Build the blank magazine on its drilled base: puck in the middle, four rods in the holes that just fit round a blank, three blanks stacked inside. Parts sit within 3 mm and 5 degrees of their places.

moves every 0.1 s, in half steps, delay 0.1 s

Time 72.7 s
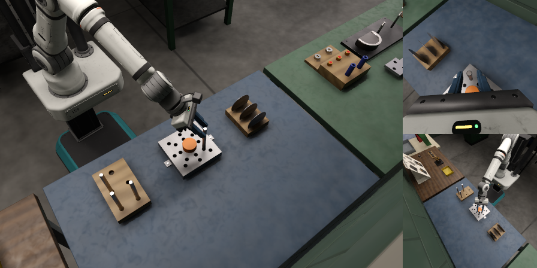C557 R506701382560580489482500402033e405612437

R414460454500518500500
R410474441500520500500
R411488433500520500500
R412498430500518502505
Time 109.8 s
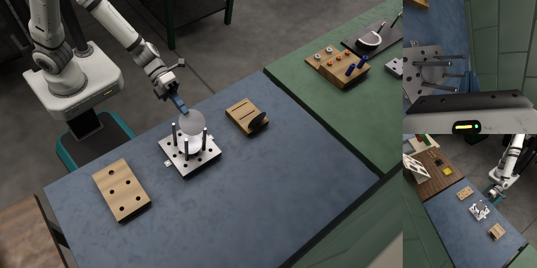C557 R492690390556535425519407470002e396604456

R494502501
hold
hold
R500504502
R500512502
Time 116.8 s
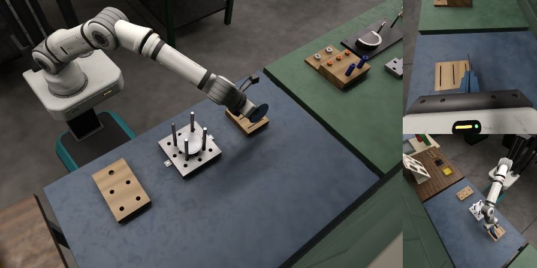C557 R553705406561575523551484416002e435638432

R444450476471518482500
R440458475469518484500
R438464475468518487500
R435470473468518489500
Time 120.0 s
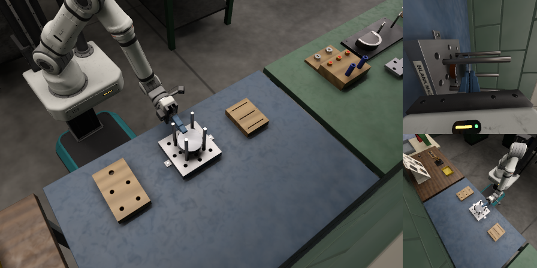C557 R491720391557517420510402486002e425622448

hold
R500500500
hold
hold
hold
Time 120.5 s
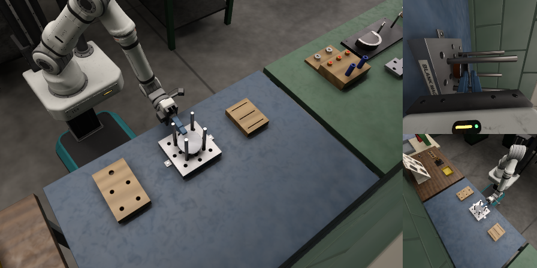C557 R491721391557517420510402486007e427624447

R491498509
R485500519
R483502523
R487504520
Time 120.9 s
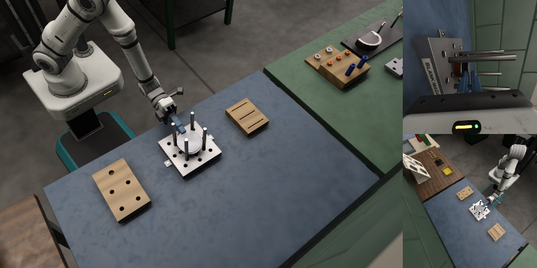C557 R489721393557517420510401486007e427623449

R493510509
R502512498
R507508491
R505502491
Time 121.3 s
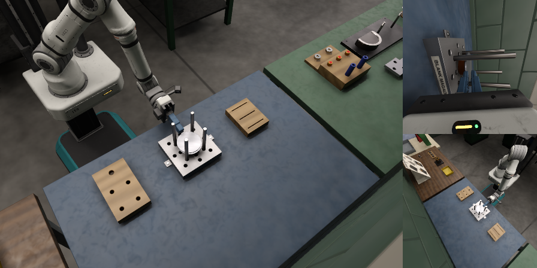C557 R488723395557517420510401486007e428624449

R501500496
hold
hold
R490488516502500502507
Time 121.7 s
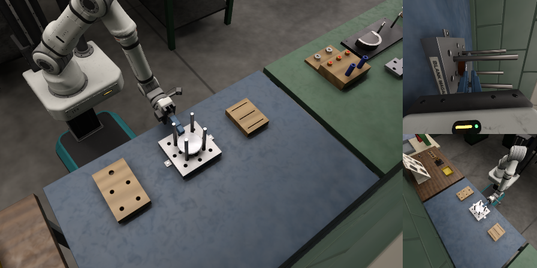C557 R488724394557517419510401486007e429625448

R478472530507500503538
R470444541513500508500
R470424541522500515540
R470414541527500518540
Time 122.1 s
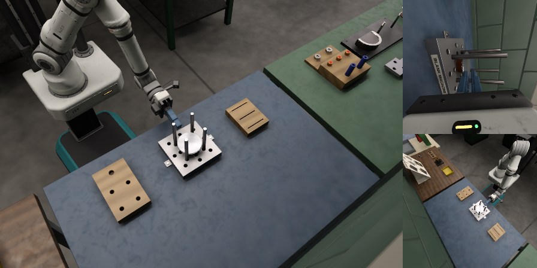C557 R485718399556523420513403481007e420617453

R470418539525500518540
R477434534521500515540
R486452524516500512540
R494476511509500507540
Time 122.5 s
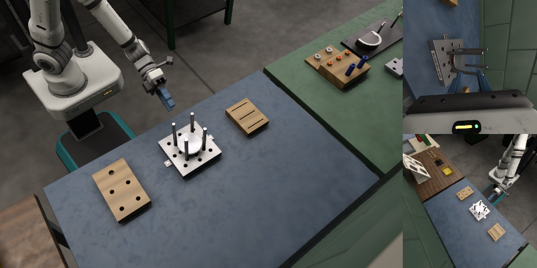C557 R479700407552544427525410464043e389602462

R499492504502500502540
R500500500500500500534
hold
hold
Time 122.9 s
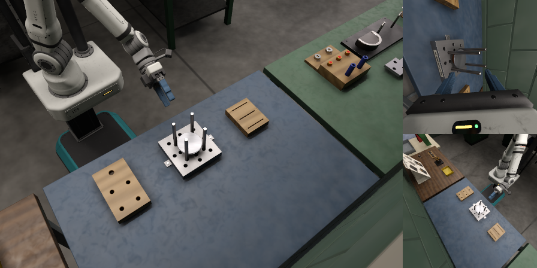C557 R478698408551547428527412462079e387601462

hold
hold
hold
hold
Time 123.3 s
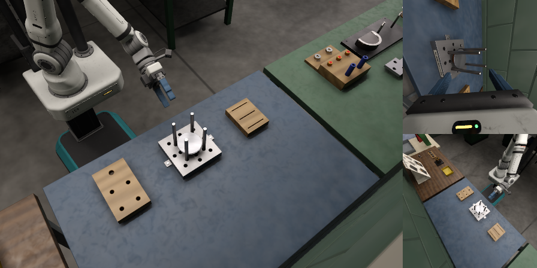C557 R478698408551547428527412462091e387601462

hold
hold
hold
hold
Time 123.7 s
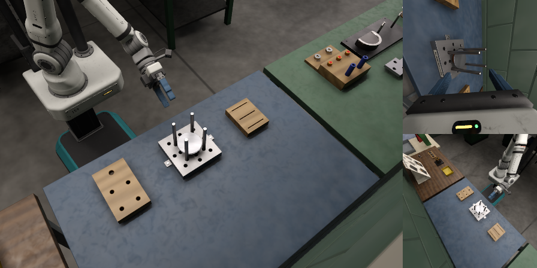C557 R478698408551547428527412462091e387601462

hold
hold
hold
hold
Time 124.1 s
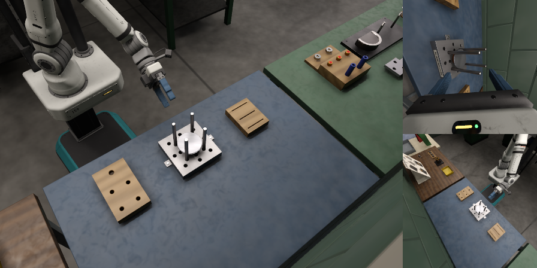C557 R478698408551547428527412462091e387601462

done
